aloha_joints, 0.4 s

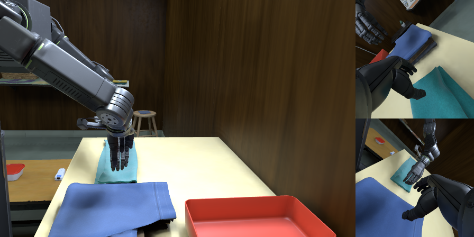R joints 88 78 -123 91 -34 54 73, 395 -363 160, 2 14 -99, 9 99 14, 64, tips 12 1 105, 18 78 105, 3 78 105, -11 78 102, -23 77 91. L joints 49 0 -88 74 61 -45 -19, 384 -185 65, 0 0 -100, -1 100 0, 49, tips 12 -8 105, 18 -70 106, 3 -71 105, -11 -71 102, -23 -73 92. Torso joints 830. Base. Camera 419 -1160 454, 17 96 -23, 99 -16 4
[0.854, 0.007, -1.535, 1.283, 1.073, -0.781, -0.339, 0.61, 0.012, -0.008, 0.105, 0.018, -0.070, 0.106, 0.003, -0.071, 0.105, -0.011, -0.071, 0.102, -0.023, -0.073, 0.092, 1.537, 1.367, -2.155, 1.580, -0.601, 0.944, 1.272, 0.80, 0.012, 0.001, 0.105, 0.018, 0.078, 0.105, 0.003, 0.078, 0.105, -0.011, 0.078, 0.102, -0.023, 0.077, 0.091, 0.830, 0.000, 0.000, 0.000]

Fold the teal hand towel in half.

[0.858, 0.013, -1.533, 1.299, 1.069, -0.790, -0.328, 0.62, 0.012, -0.008, 0.105, 0.018, -0.070, 0.106, 0.003, -0.070, 0.105, -0.011, -0.071, 0.102, -0.023, -0.072, 0.092, 1.541, 1.376, -2.145, 1.589, -0.613, 0.950, 1.286, 0.80, 0.012, 0.001, 0.105, 0.018, 0.078, 0.105, 0.003, 0.078, 0.105, -0.011, 0.078, 0.102, -0.023, 0.079, 0.091, 0.821, 0.000, 0.000, 0.000]
